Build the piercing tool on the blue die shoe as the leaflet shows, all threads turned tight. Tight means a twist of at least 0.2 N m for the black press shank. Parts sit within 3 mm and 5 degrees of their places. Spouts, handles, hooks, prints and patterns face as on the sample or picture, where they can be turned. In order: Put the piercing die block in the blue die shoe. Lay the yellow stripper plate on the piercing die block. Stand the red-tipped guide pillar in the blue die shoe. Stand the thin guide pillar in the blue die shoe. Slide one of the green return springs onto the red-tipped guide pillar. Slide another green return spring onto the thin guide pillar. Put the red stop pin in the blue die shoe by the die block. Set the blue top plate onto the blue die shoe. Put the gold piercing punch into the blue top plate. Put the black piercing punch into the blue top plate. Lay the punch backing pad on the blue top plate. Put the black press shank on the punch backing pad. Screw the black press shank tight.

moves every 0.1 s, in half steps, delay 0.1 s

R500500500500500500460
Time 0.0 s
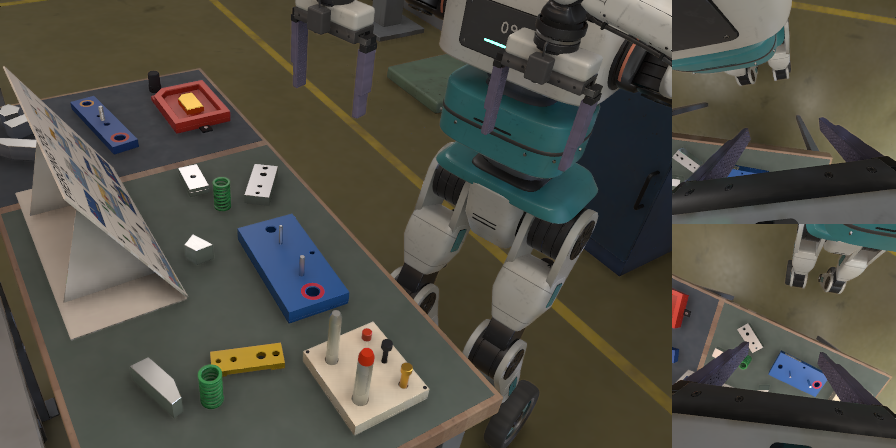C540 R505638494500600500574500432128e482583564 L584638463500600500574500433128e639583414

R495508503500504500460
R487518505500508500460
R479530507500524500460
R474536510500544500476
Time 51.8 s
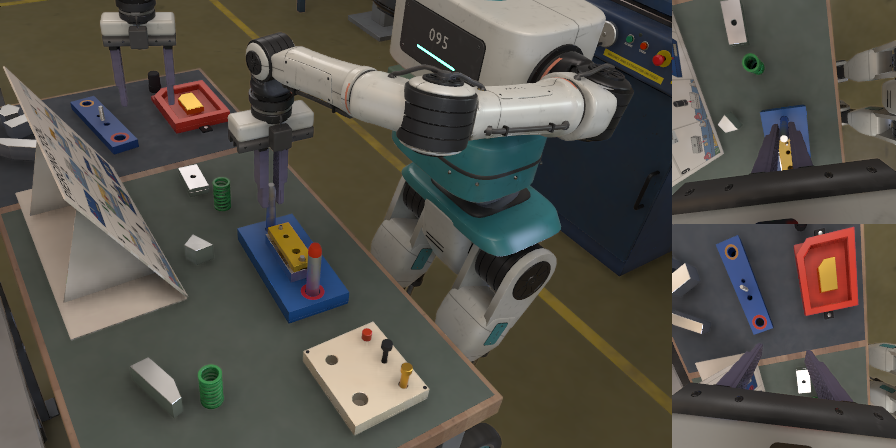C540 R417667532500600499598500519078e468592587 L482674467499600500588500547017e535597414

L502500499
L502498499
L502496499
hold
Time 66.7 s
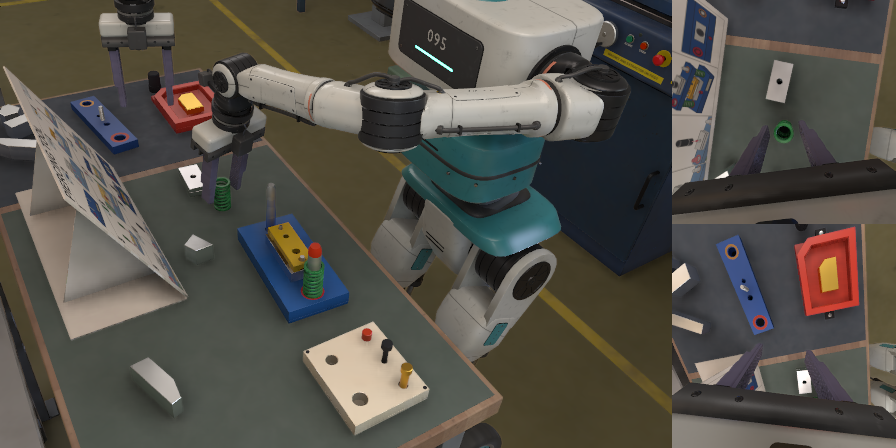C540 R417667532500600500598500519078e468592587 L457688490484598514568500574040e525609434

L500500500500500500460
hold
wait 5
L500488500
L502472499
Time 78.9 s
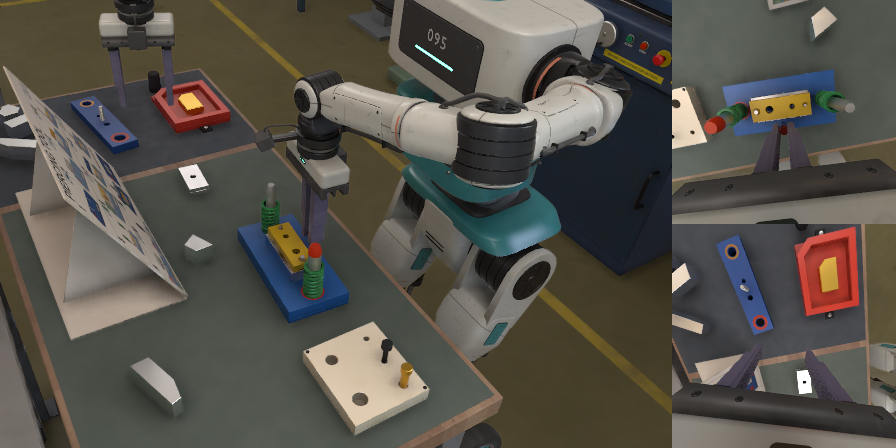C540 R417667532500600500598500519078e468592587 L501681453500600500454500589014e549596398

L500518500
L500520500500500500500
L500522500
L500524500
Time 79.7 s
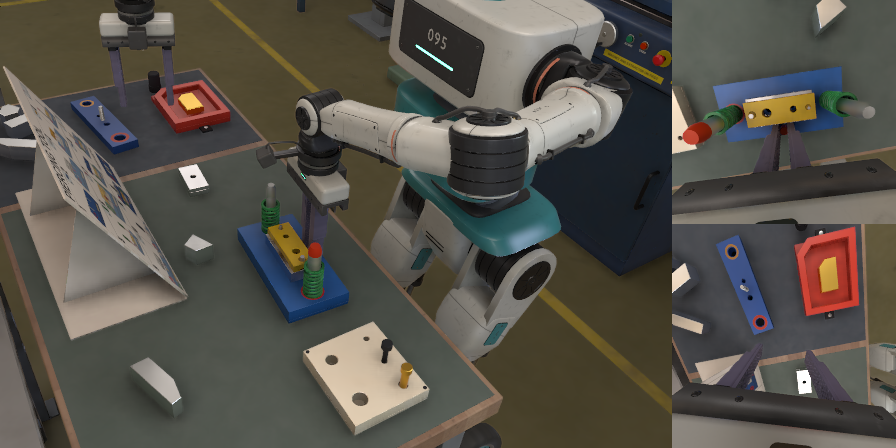C540 R417667532500600500598500519078e468592587 L501689453499600499454500589014e548600398

L502530499
hold
L502524499
L502512499
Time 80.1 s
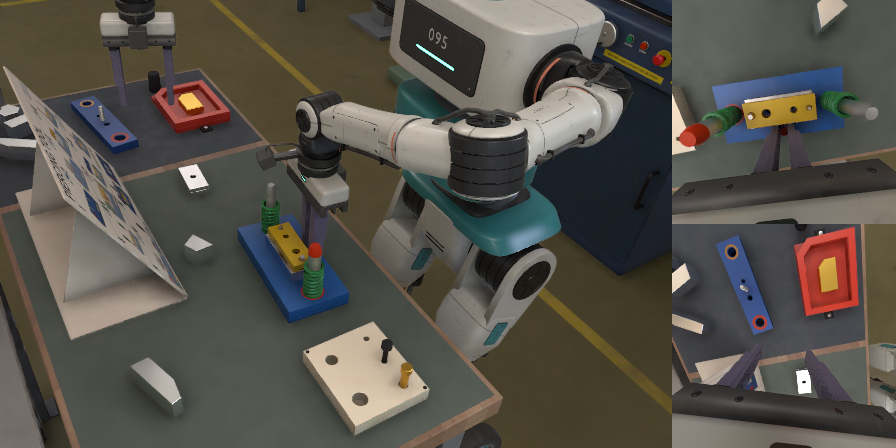C540 R417667532500600499598500519078e468592587 L501689453499600499454500589014e548601398

L502500499
L502498499
hold
hold
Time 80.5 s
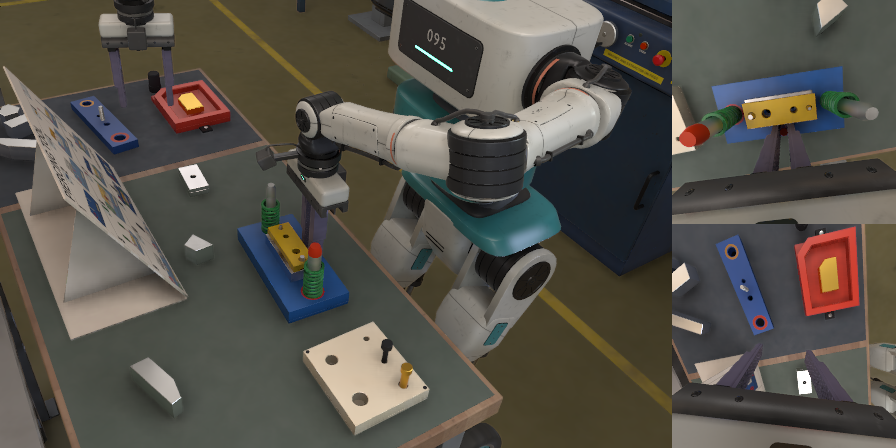C540 R416667532500600500598500519078e468592587 L501689453499600500454500589014e548601398

hold
L502496499500500500517
hold
hold
hold
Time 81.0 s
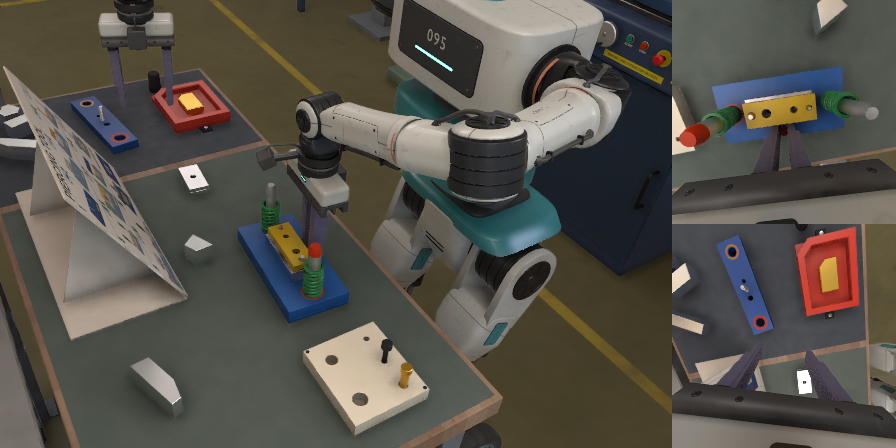C540 R416667532500600500598500519078e468592587 L501689453499600500454500589020e548601397

hold
L498502501
hold
hold
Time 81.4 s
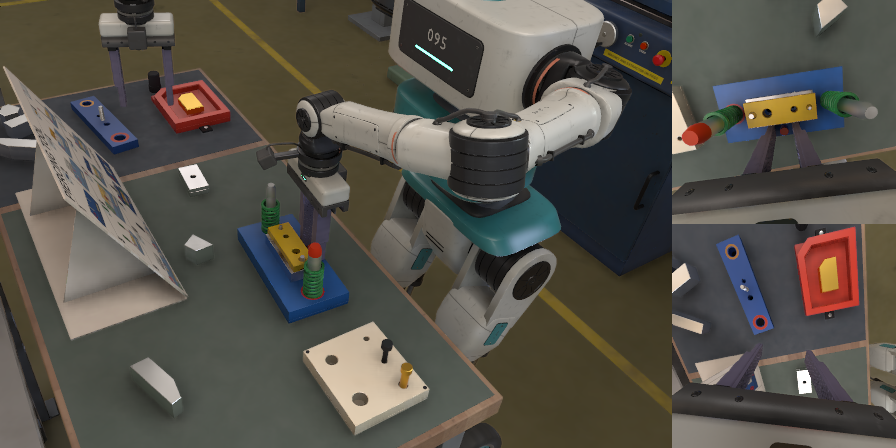C540 R417667532500600500598500519078e468592587 L501689453499600500454500589031e548600397

hold
R491502505500492500500 L500486500
R481502511500480500500 L502470499
R478502515497464499500 L507452492
R478504515497450499500 L514440480
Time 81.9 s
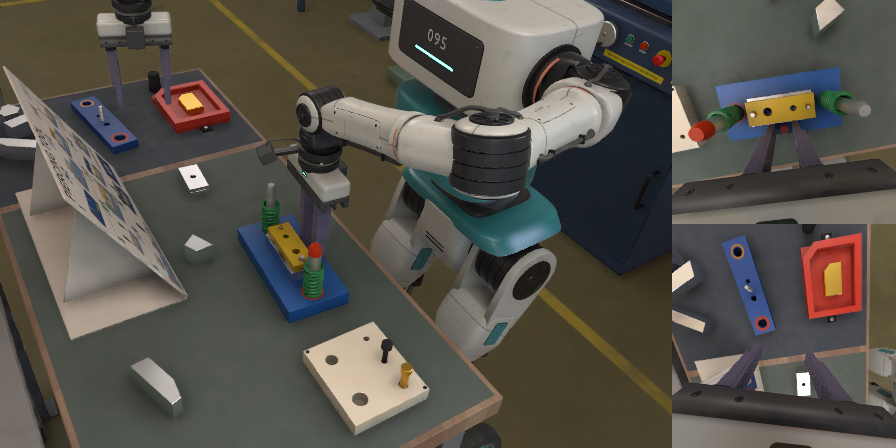C540 R414667534500600499596500529078e468593587 L502685452499600500454500589031e550597397

R480504514497438499500 L529440458e549464473
R482502513497430499500 L545448438
R482502513496426497500 L554464424
R480502514498424497500 L556478420
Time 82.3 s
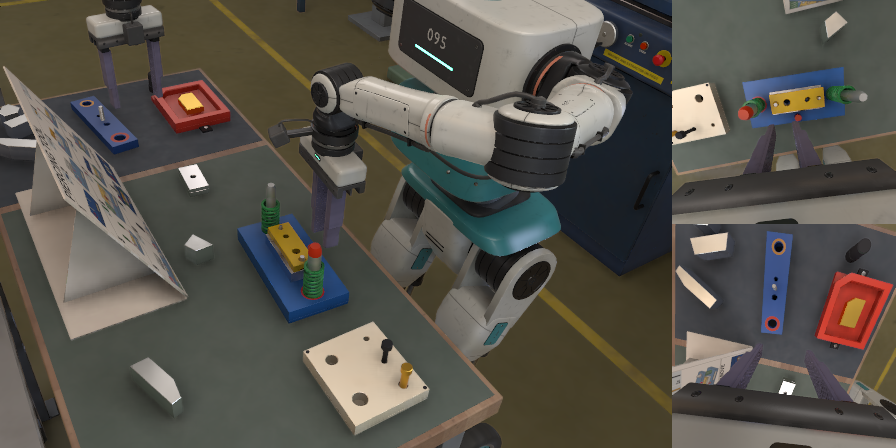C540 R410668537502600497576500565078e467595586 L507673444498600500454500589031e560592391

R480504514498426497500 L560488418
R481504515498426497500 L560492418
R481502515499426498500 L559492417
R481504515501426497500 L559492417e596514483
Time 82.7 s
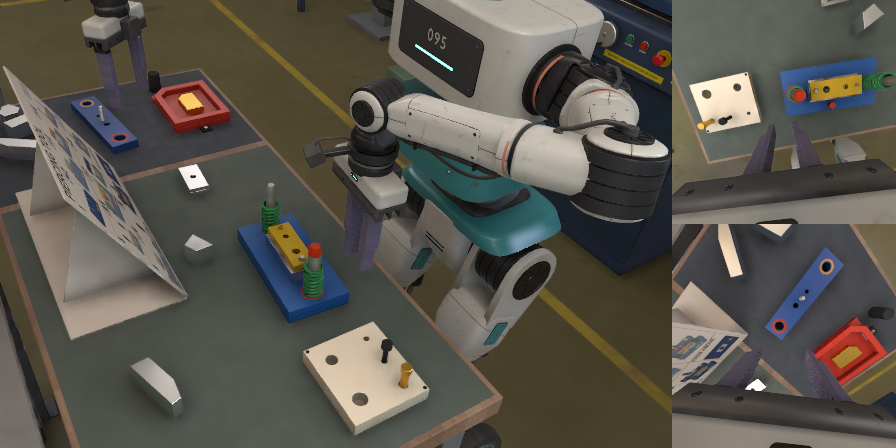C540 R405669540507600498523500597078e464598580 L522669424498600500454499589031e587595380

R481504515500424496500 L560494418e595514490
R481504515500424496500 L558494419e594518495
R481504515501426497500 L553494427
R481504515503426498500 L544494436
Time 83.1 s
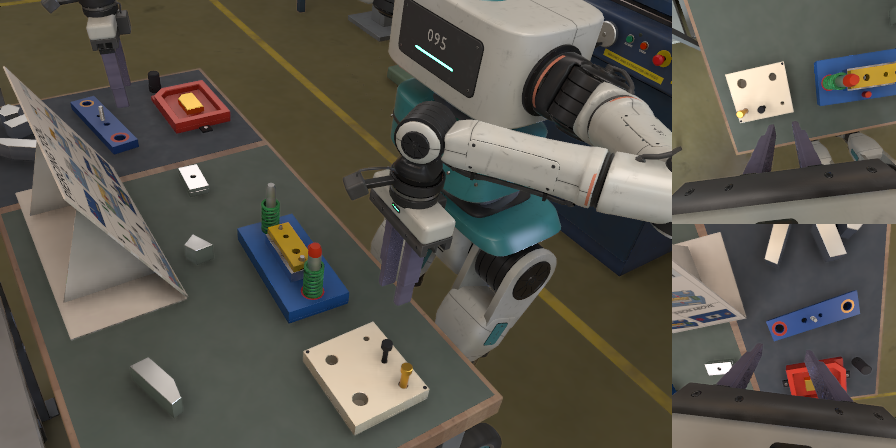C540 R402669543510599502474501596078e463600575 L533668408498600500454499589031e603598378

R479504516503426498500 L534496454
R479504516503426498500 L522496469
R479504516503424498500 L510498485
R478506515503424498500
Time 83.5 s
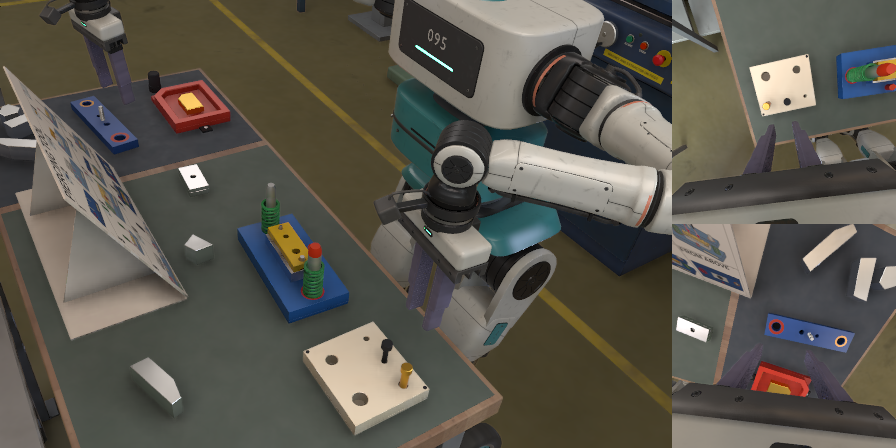C540 R397670547508599510422500562078e461602568 L541667397498600500454499589031e615602379

R478506515503426498500
R478506515504426500500
R480506514504426500500e502490508
R478506515504426500500e503494514
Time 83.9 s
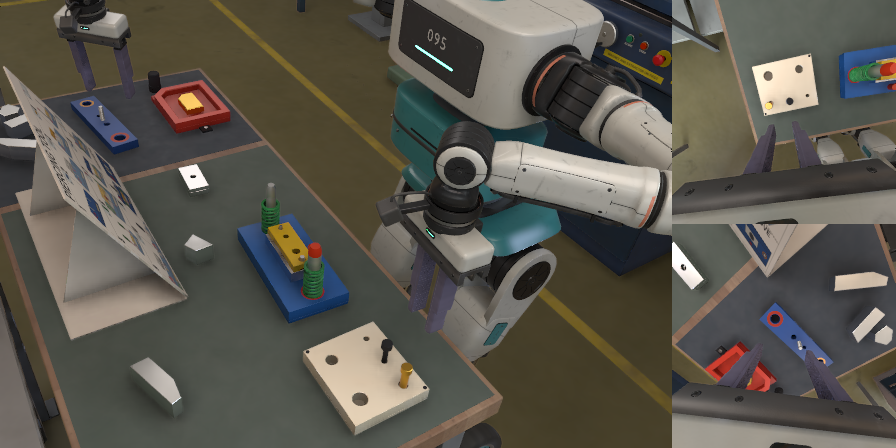C540 R393672550502599516401500510078e461602568 L541667397499600500454500589031e615602379

R479506512504426500500e505498520
R479508512504428503500
R479510512504434503500
R479514512503442501500
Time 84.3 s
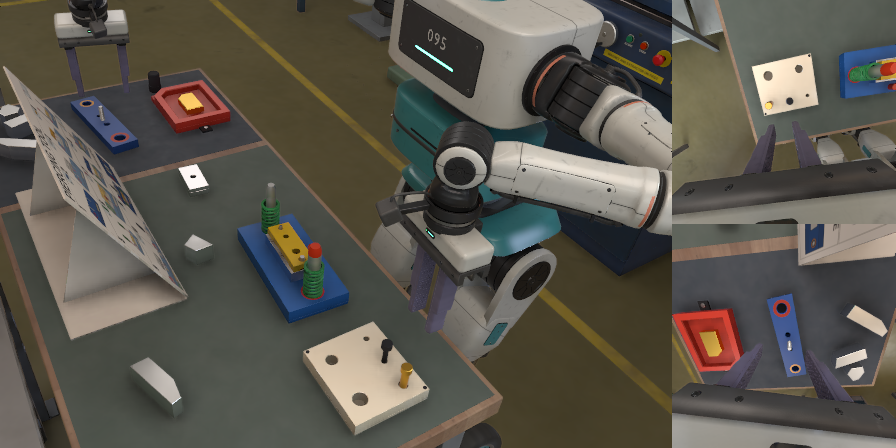C540 R388673553491598518410500457078e462601573 L541667397499600500454500589031e615602379

R482520508503464501500
R486522508501484502500
R493516504
hold
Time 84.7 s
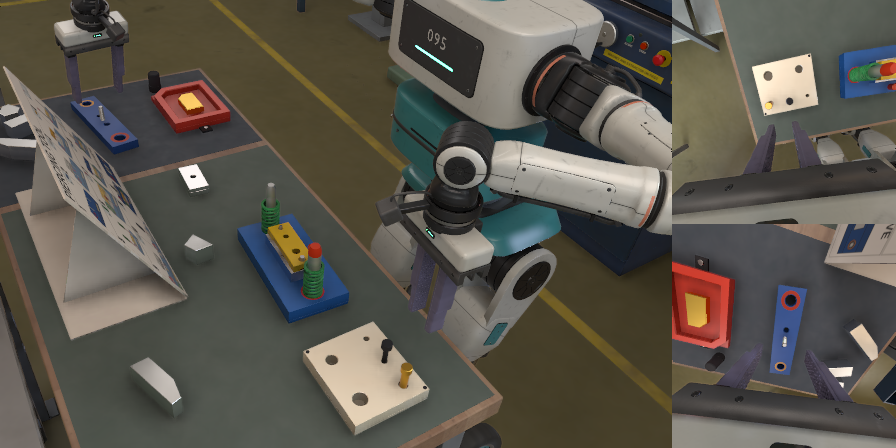C540 R385677555487598516422500437078e462603574 L541667397499600500454500589031e615602379

hold
hold
hold
R500512500499500498500
R502528499
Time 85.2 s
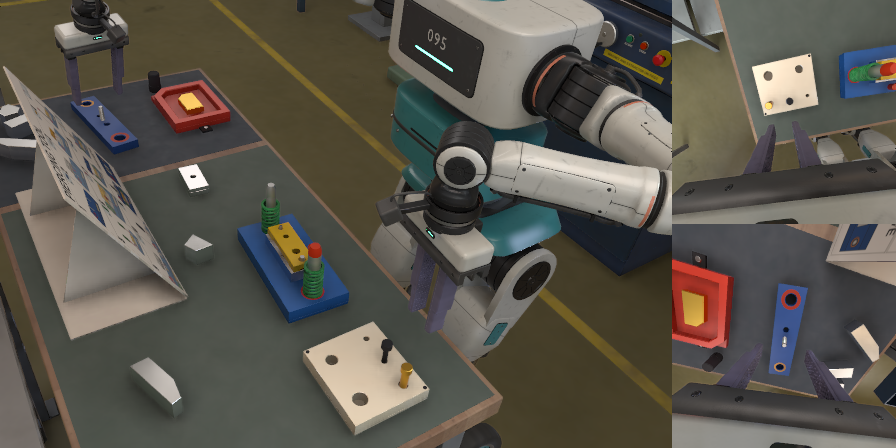C540 R384678555487598516422500437078e462604574 L541667397499600500454500589031e615602379

R502544499
R500552500
R500554500
R499548498
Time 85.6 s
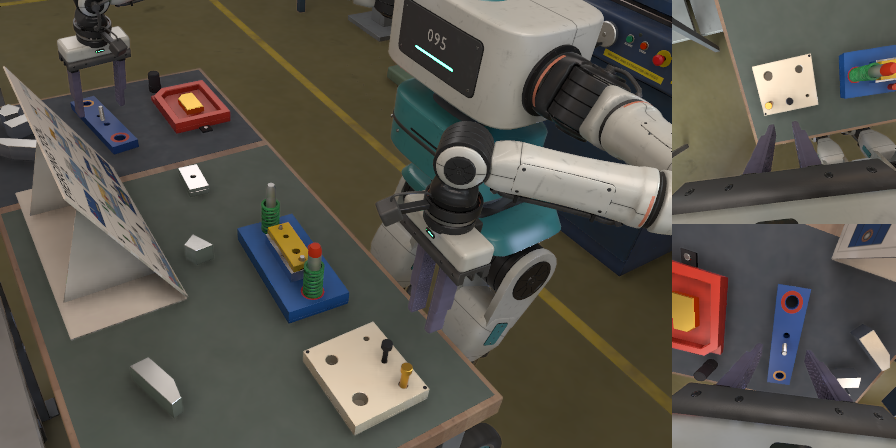C540 R385687555487598516422500437078e461609572 L541667397499600499454500589031e615602379

R500536500
R501522502
R500510500
hold
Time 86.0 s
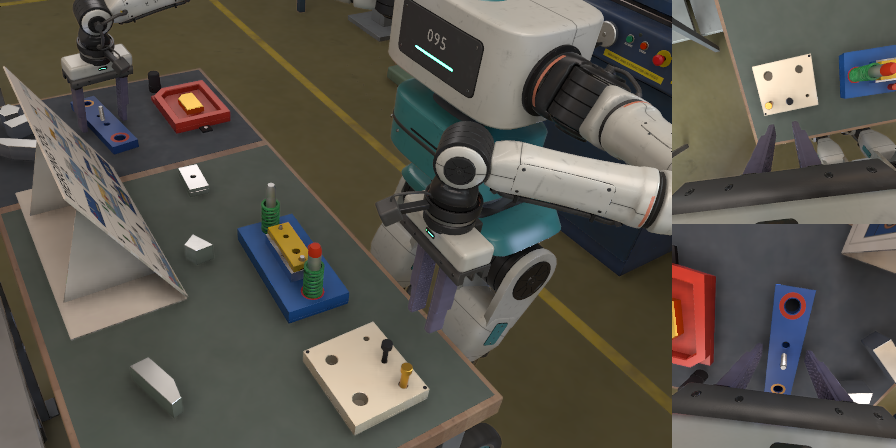C540 R385694555487598516422500437078e461612572 L541667397499600500454500589031e615602379

hold
R500500500500500500460
R501500502500500500460
R500500500500500500460
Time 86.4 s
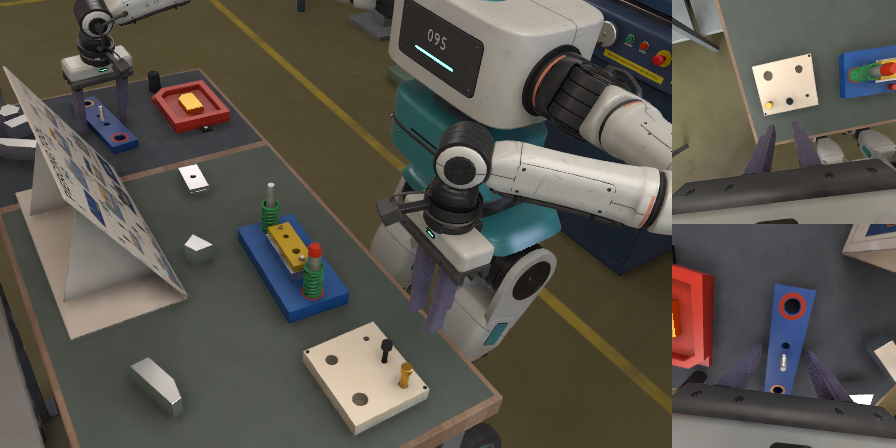C540 R385695555487598516422500437066e461612572 L541667397499600500454500589031e615602379

R498500501500500500460
R498500501500500500490
R500500500500500500490
R500500500500500500490
hold
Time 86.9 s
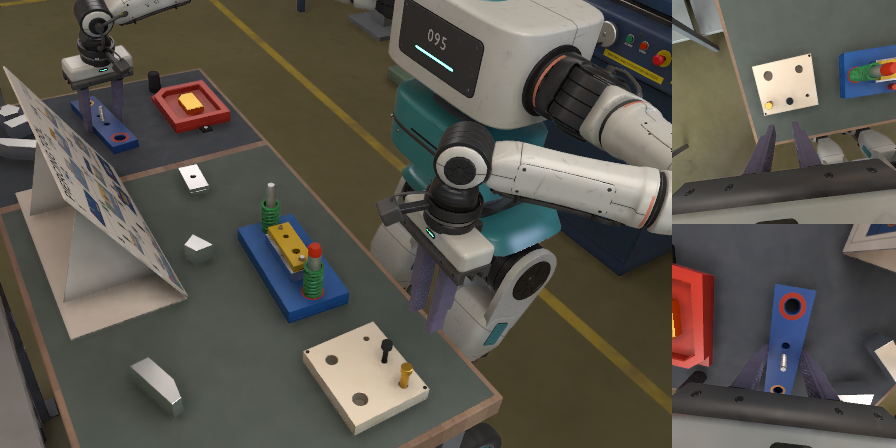C540 R385695555487598516422500437055e461612572 L541667397499600500454500589031e615602379

hold
hold
hold
R500484500
R502466499
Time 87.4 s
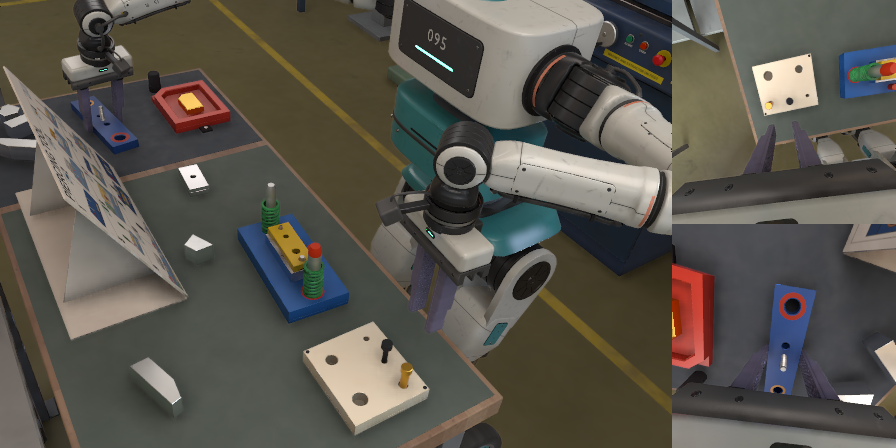C540 R385695555487598516422500437055e461612572 L541667397499600500454500589031e615602379

R503434494
R511404487
R525394475498502501500
R538402462500504500500
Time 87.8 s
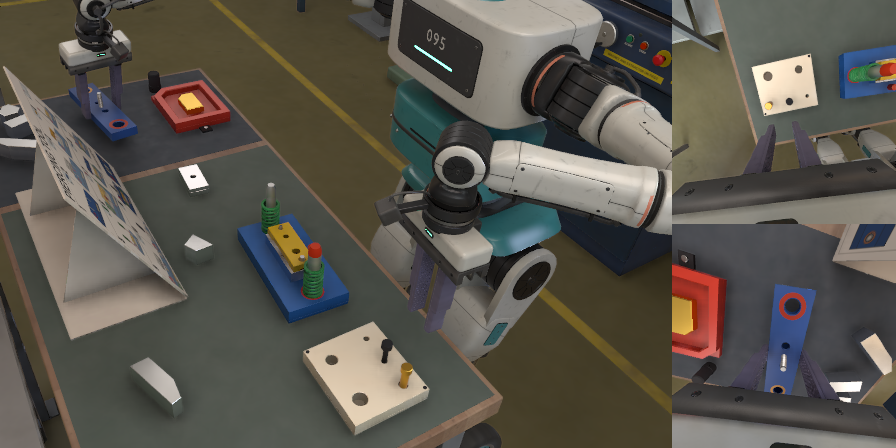C540 R386680553487598516422500437055e462603576 L541667397499600499454500589031e615602379

R553420447500504500500e510452513
R565438436500504500500e510456510
R576460427500504500500
R579476424499504498500
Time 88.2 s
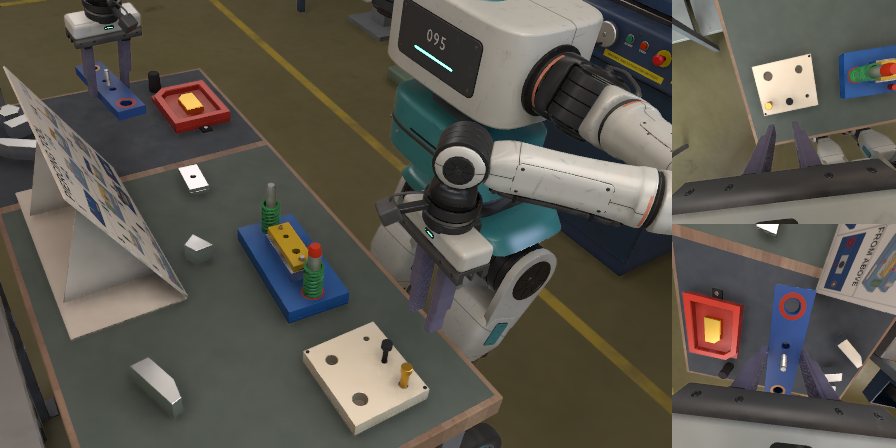C540 R398665541488598516420500440055e465595579 L541667397499600500454500589031e615602379

R579484421499504498500
R581484420500504500500
R581484420500504500500
R582486422499504498500e497482467
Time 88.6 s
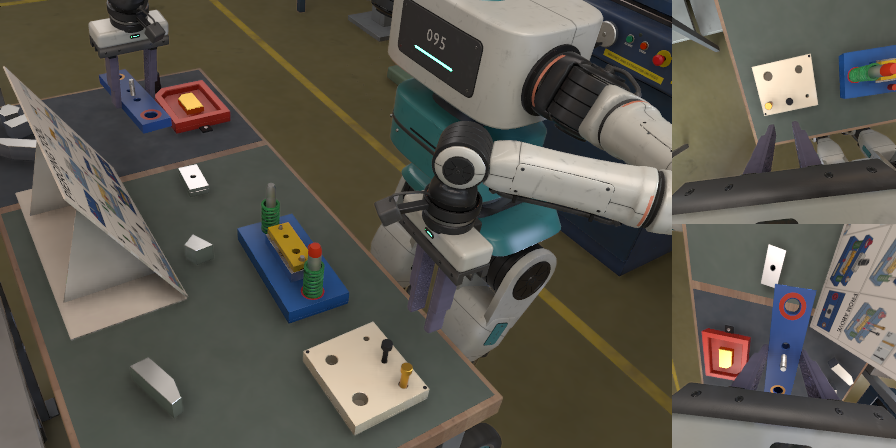C540 R416663524488598517418500443055e464592575 L541667397499600499454500589031e615602379

R580488423499504498500e499480462
R580486423500504500500e498484455
R580484423500504500500e499482450
R580486423e501482444
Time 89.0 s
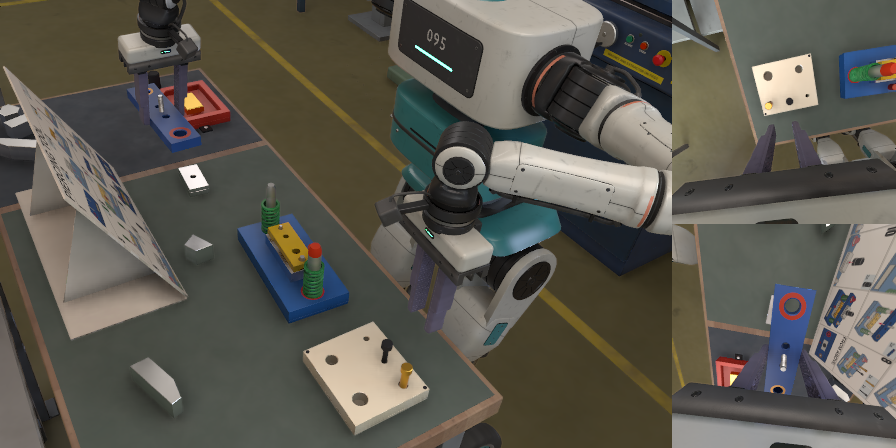C540 R431661509489598517416500446055e464589568 L541667397499600499454500589031e615602379

R579486421500504500500e504484438
R579486421e507484434
R580486423500504500500e510484432
R580486423e514486430
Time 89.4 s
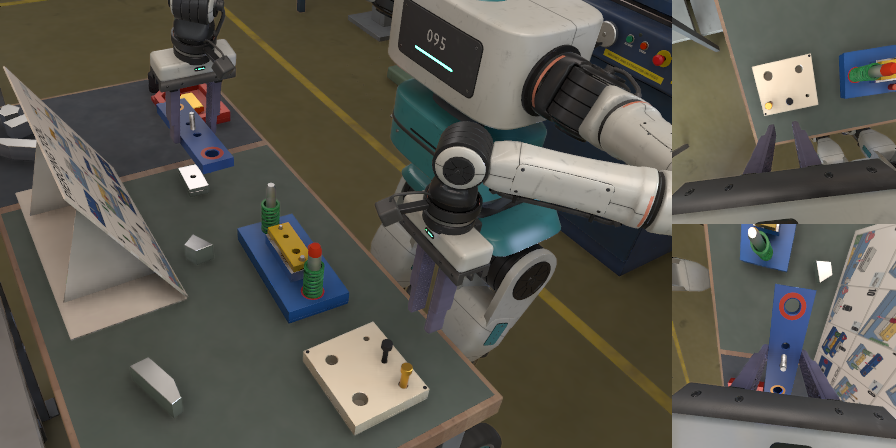C540 R448659492490598518415500448055e465586554 L541667397499600499454500589031e615602379

R580488423499504498500e518488426
R579486424e522488425
R579486424498504501500e528490423
R579486424498504501500e534492421
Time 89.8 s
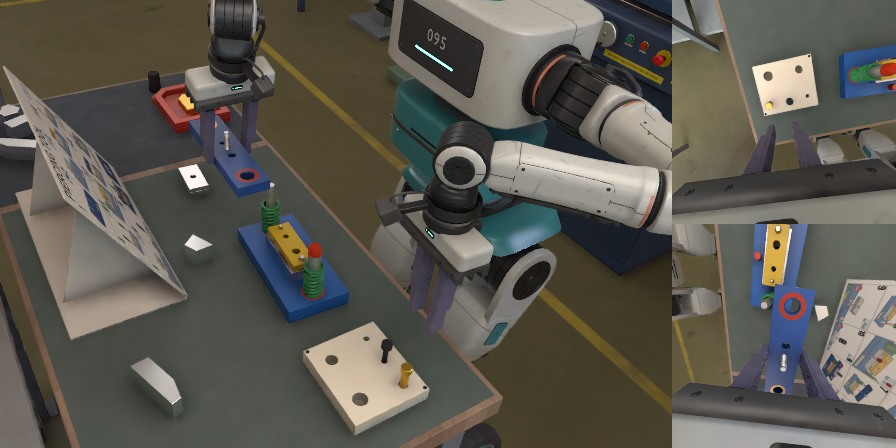C540 R465658475491598518413501451055e468583538 L541667397499600499454500589031e615601379

R579488424500504500500e540496420
R579492424e544500420
R573500429e544506427
R562508440498502501500e541510438
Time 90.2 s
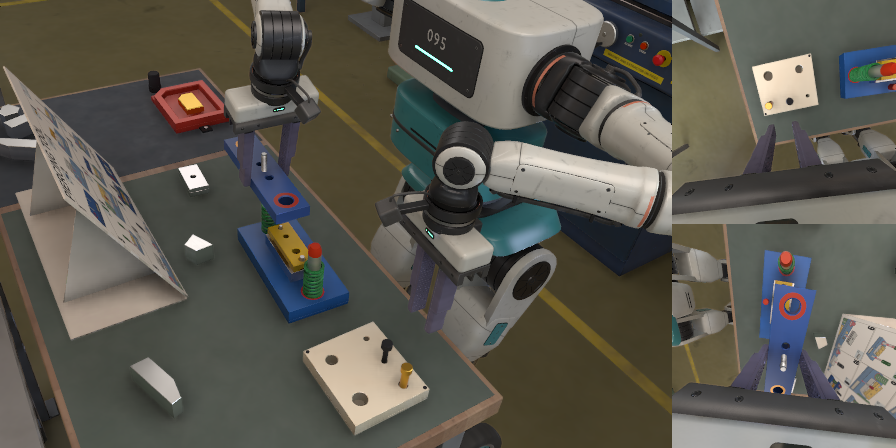C540 R482656458491598518411501453055e477583520 L541667397499600499454500589031e615602379

R542516460e528512459
R520518479e513510479
R505510493e504506491
Re502498499
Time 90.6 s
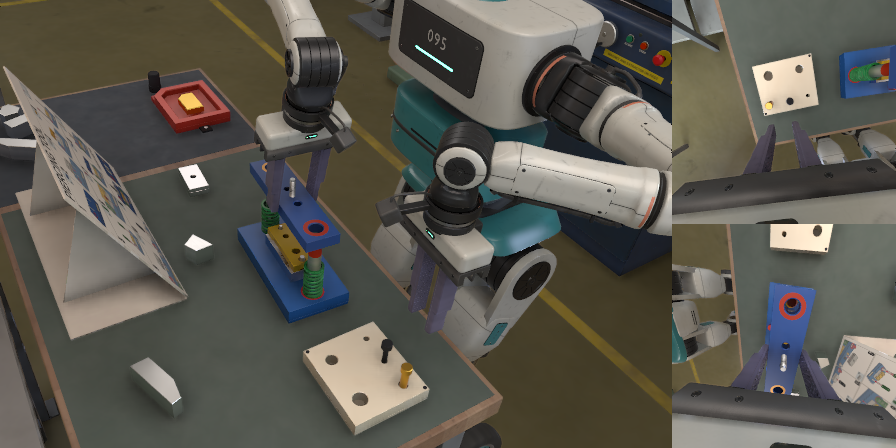C540 R492660449491598518411500454055e483585510 L541667397499600500454500589031e615602379

hold
hold
hold
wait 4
R500500500
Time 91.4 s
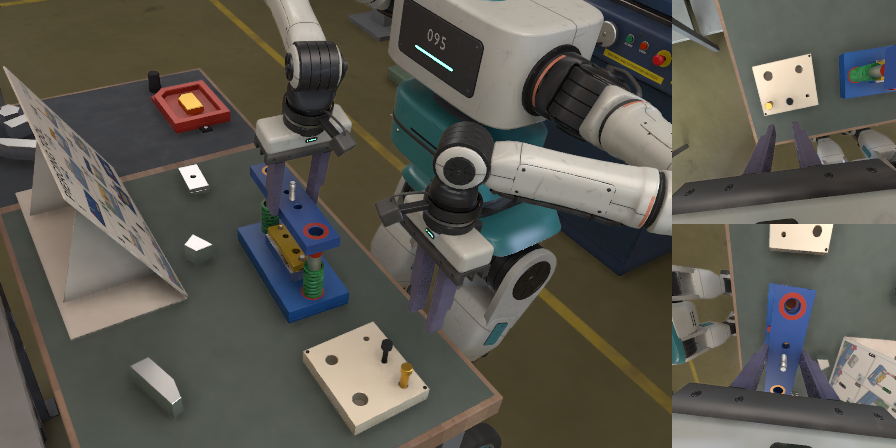C540 R492661448491598518411500454055e483585510 L541667397499600500454500589031e615602379

R501504502
R501508502503498501500
R500508500
R502510499500500500500
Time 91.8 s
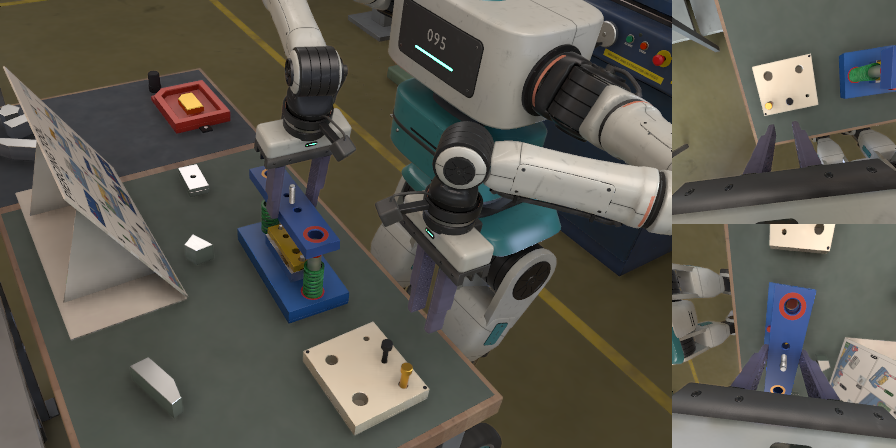C540 R492663449490598518411500454055e483586509 L541667397499600500454500589031e615602379

R503512501
R501520502
R500526500
R502528499
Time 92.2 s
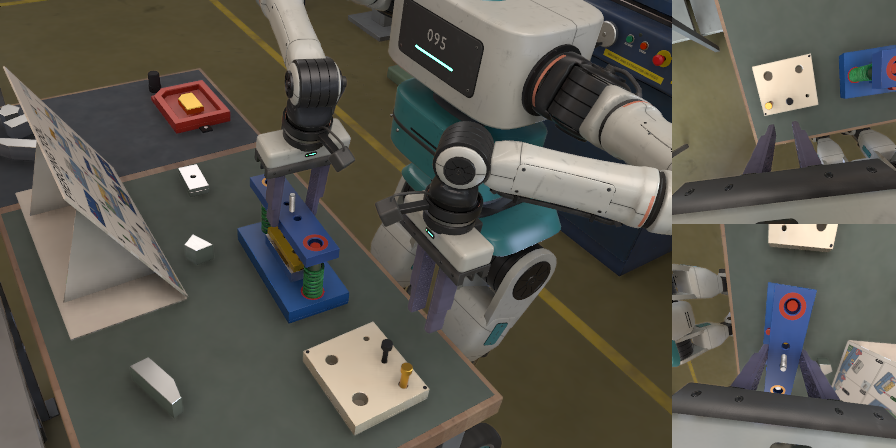C540 R492669449491598518411500454055e482589509 L541667397499600500454500589031e615602379

R502522499
R501514502
R501508502
R500502500
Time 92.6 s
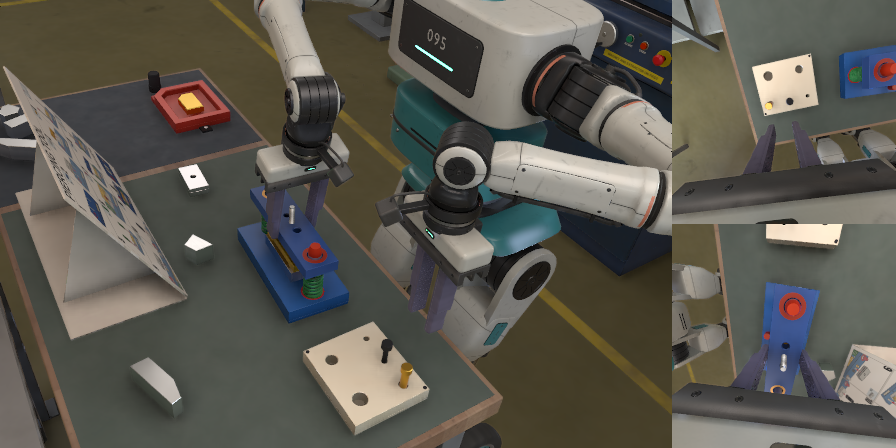C540 R492673449491598518411500454055e482591508 L541667397499600500454500589031e615602379

hold
hold
R501502502500500500522
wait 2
R500502500
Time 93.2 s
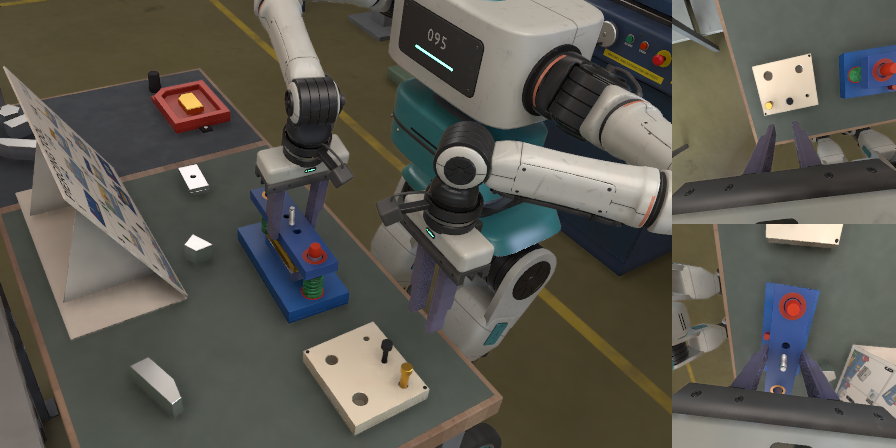C540 R492674449491598518411500454076e482592508 L541667397499600500454500589031e615602379

hold
hold
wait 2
R500488500 L496500493500508500500
R500470500 L494502485499518498500
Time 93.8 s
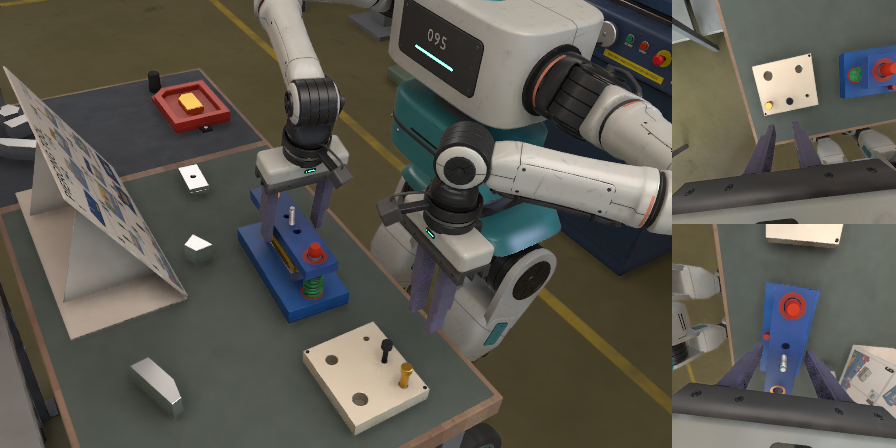C540 R492674449491598518411500454077e482592508 L541667397499600500454500589031e615602379

R500450500 L492504482499530498500
R497434504500502500500 L489506481500542500500
R485430522500508500500 L488506479500556500500
R471438546500520500500 L489508476500564500500
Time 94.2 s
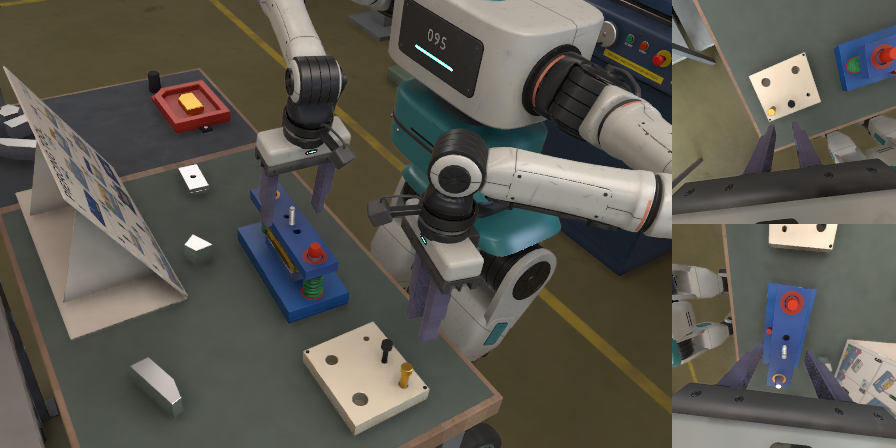C540 R492664449491598518411500454077e482587510 L539668393499600500474500597031e613602379

R461460566502542499500 L488512479500566500500e493496499
R457480575502562499500 L489512481500566500500
R453492579502570499500e465482577 L492512482499560498500
R452494582500570500500 L495516487499550498500
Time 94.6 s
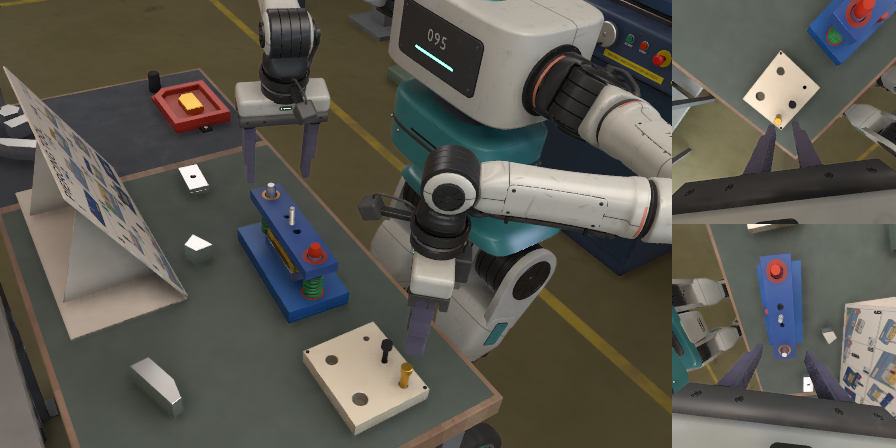C540 R484654462496598520402500482077e476581522 L537670388500600500523500597031e611602379

R450496583500570500500 L495520491500530500500
R450498583502570499483 L496522493500512500500
R450498583502572499500 L498516497
R450498583502572499500
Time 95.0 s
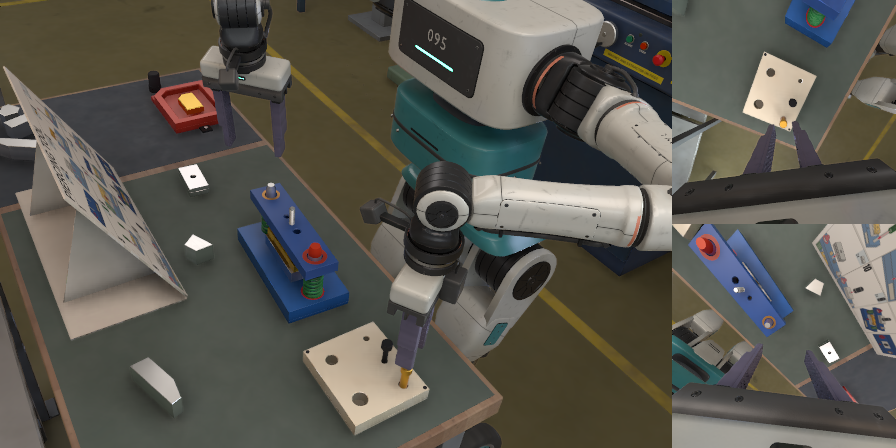C540 R472653482509598518409500541076e468579547 L535675386501600500546500589031e610603378

R448498582503570501500
R448498580503566501500
R455498571500548500500e504502576
R460498564500530500500e507500561
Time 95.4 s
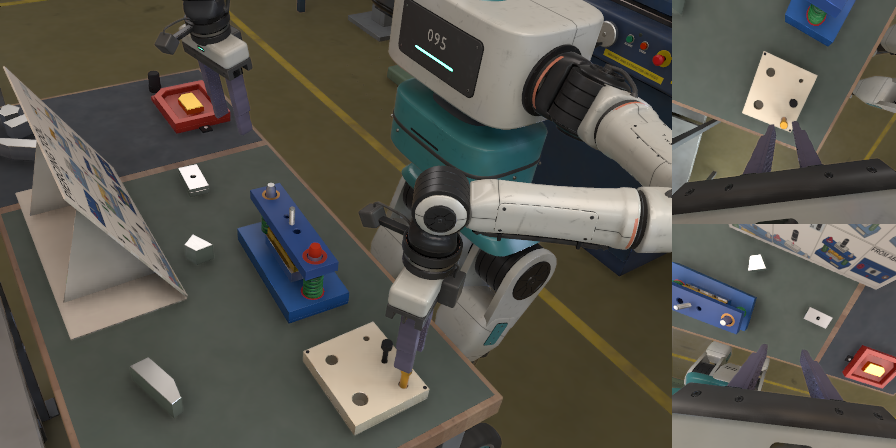C540 R461653500517598512441500581060e467580567 L535675386500600500546500589031e610603378

R469498547503514501500
R480500530
R490500515
hold
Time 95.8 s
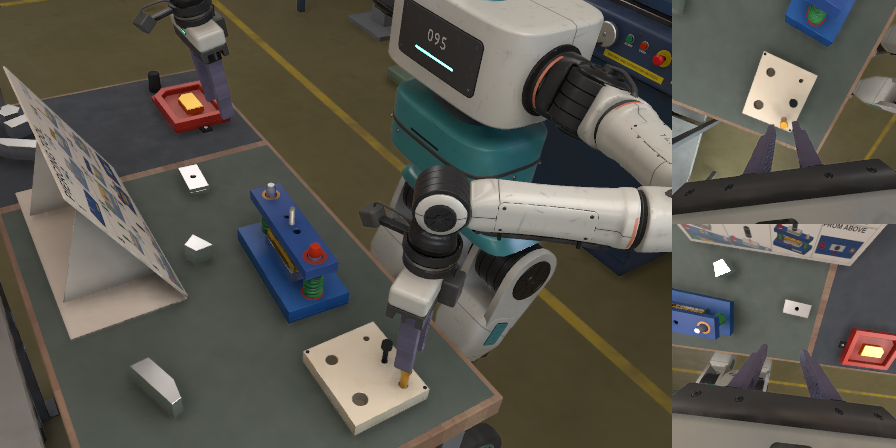C540 R456653509518598510449500586060e468581573 L535675386500600500546500589031e610603378

R500500500500500500500
hold
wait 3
R501502497
hold
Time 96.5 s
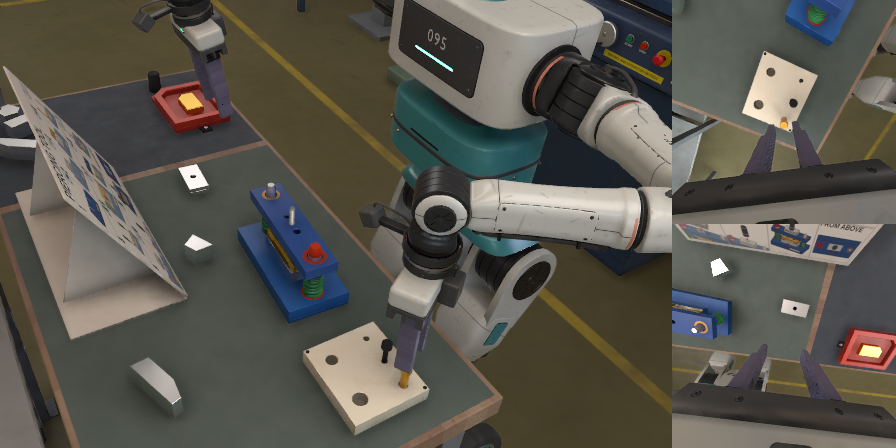C540 R456653509518598511449500586060e468581573 L535675386500600500546500589031e610603378

hold
hold
L502508499
L502518499
L500526500501500502500
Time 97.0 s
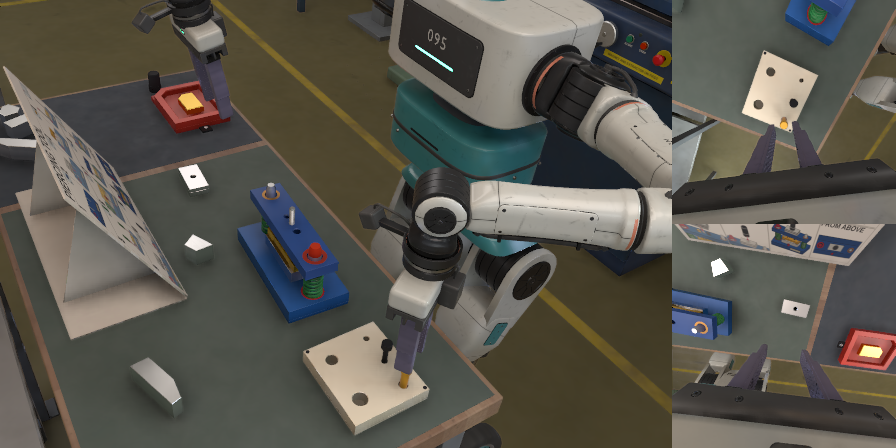C540 R456653509518598511449500586060e468581573 L536677386501600500546500589031e610603378

L499528498
L499522498
L500516500
hold
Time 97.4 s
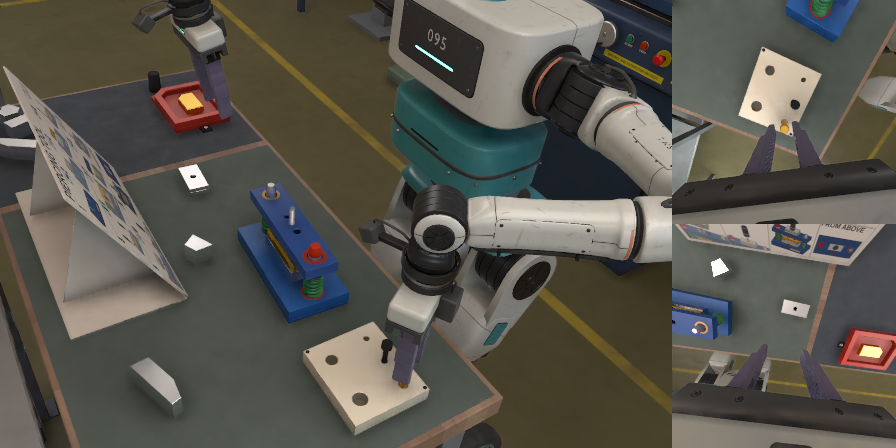C540 R456653509518598511449500586060e468581573 L535682386500600500546500589031e610605378

hold
hold
L498500501498500501469
hold
L500500500
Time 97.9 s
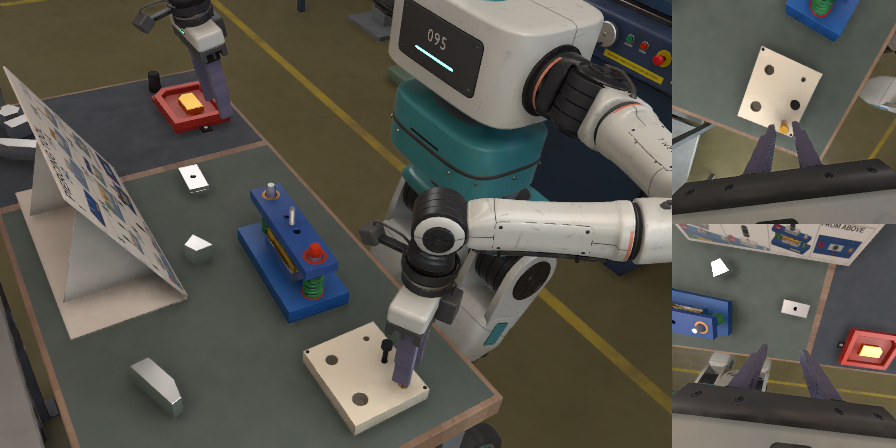C540 R456653509518598511449500586060e468581573 L536682386500600500546500589031e610605378

hold
hold
hold
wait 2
L500486500
